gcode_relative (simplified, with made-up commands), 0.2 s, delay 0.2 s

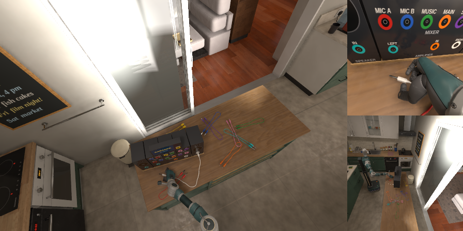R 609 -447 860, 43 35 -83, 63 -78 0, 15, tips 17 26 107, 17 68 108, 6 43 74, -10 40 66, -21 39 60. Base. Camera 232 -494 2213, 49 -23 -84, -61 -78 -14

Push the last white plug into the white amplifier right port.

G4 P0
